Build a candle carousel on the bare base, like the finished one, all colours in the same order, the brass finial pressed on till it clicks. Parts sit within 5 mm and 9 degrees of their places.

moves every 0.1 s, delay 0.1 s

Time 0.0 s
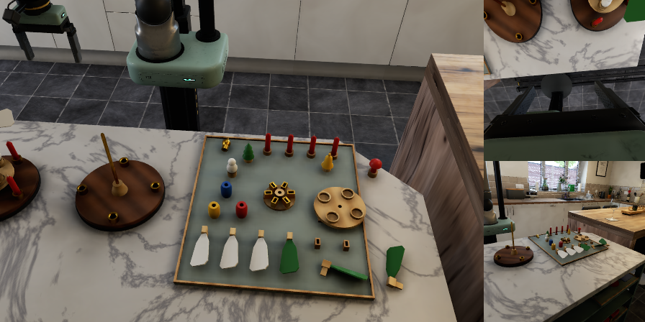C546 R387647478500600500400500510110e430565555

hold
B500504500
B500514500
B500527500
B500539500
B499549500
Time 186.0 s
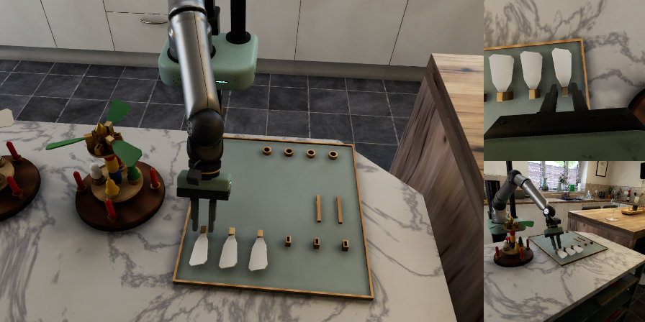C546 R480701389495588452400500510025e467605494

hold
hold
hold
R500500500499500500475
hold
hold
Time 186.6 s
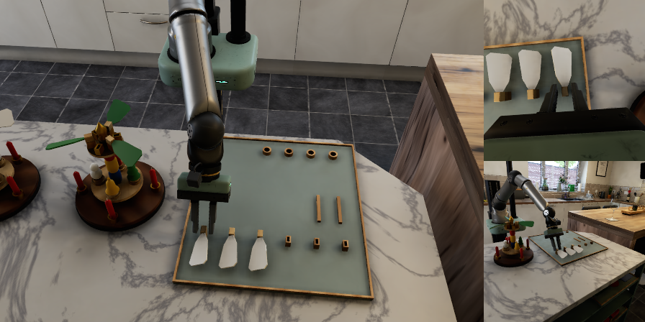C546 R480702389495587452400500510012e468605494

hold
R500496500
R500489500
R499483500500499500500
R499483501500497500500
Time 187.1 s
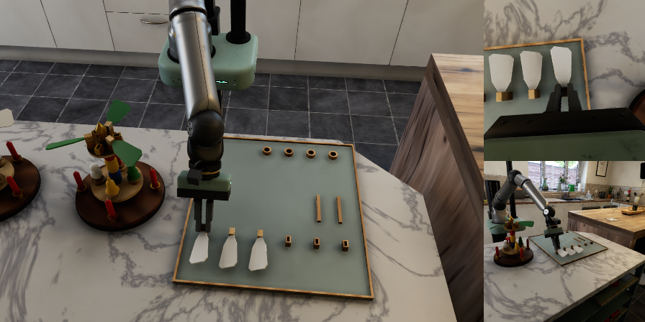C546 R480699389495587452400500510011e467603495

R500483503500493500500
R500483505501487500500
R499481507501484500500
R498479509500482499500
R498477511499482499500
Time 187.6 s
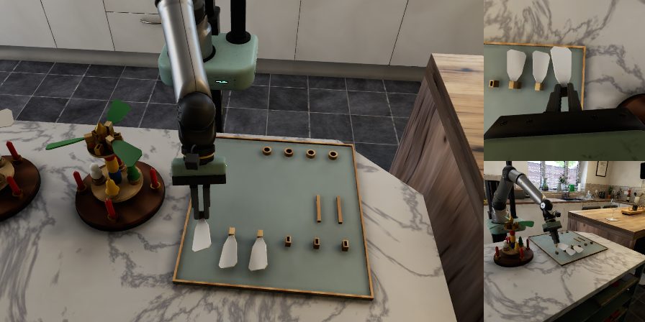C546 R479689392505588452401500488011e455597500

R496477513500482500500
R496478513500482500500
R495479513500482499500
R493480513500482499500
R491481514500482500500
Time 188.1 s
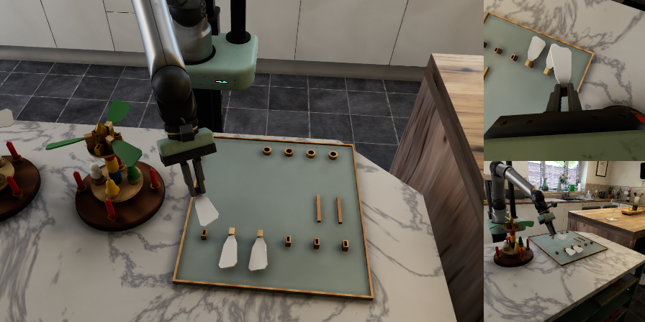C546 R477676399522587456411500455011e439593507

R488482514500482500500
R486482513501482500500
R484484513501482500500
R484485513500482499500
R483485514500482499500
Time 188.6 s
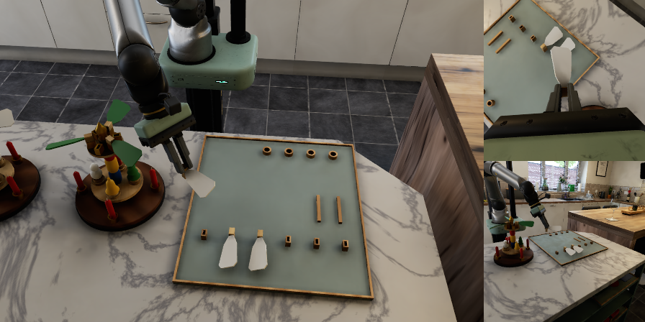C546 R470666407536587467431500427011e425593512

R482486513500482500500
R481487513500482500500
R480488513500482500500e480511502
R480488512500482500500e482511500
R480489512501482500500
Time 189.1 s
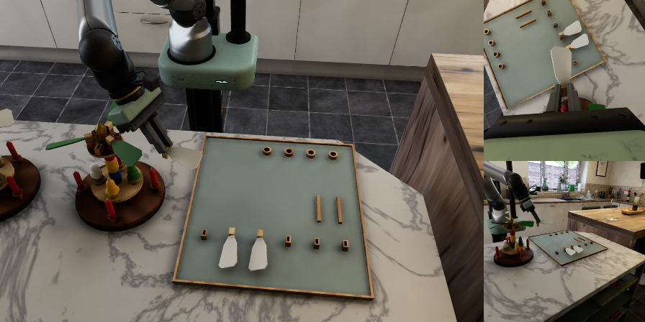C546 R459659414545587481461500408011e415598514

R480489513501482500500
R478489513500482499500
R478489512500482499500
R478491512501482500500
R479492511501482500500
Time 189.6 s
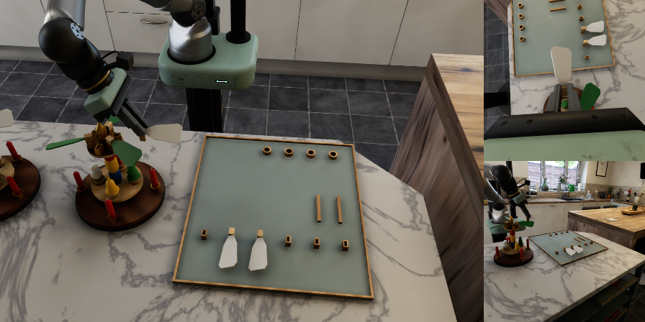C546 R447652421550587498495501400011e410603512

R479493510500483500500
R481495508500483500500
R483498507500483500500
R486502504501486501500
R489505500501492501500
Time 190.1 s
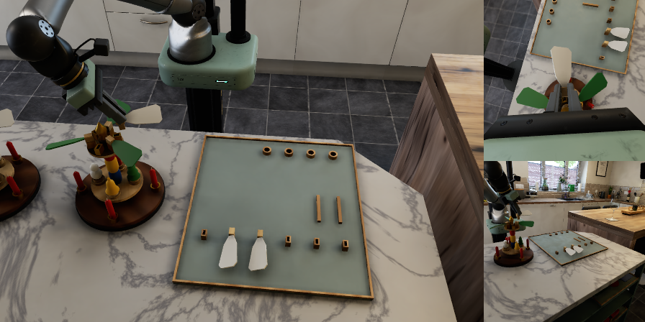C546 R436650426548587514527501404011e410609507

R493506498500497500500
hold
hold
hold
hold
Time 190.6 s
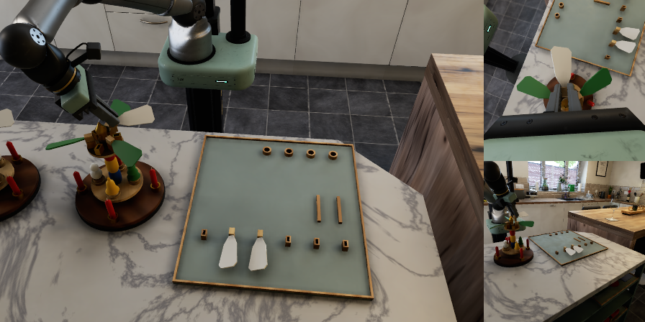C546 R434651426547587517532501405011e410611506

R500503500500500501500
R501507500499500502500
R501508500
R500508501
R500509500
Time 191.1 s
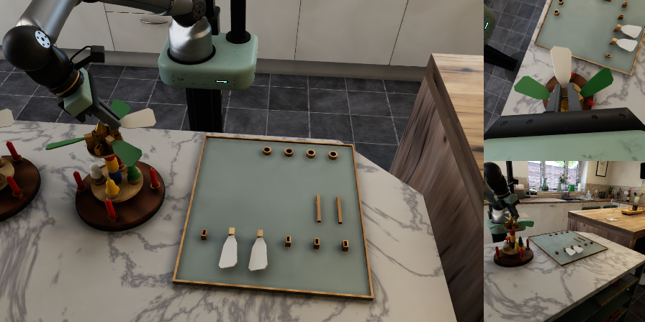C546 R434654426545588516532501405011e409611507

R500509500
R500507500
R500506500
hold
hold
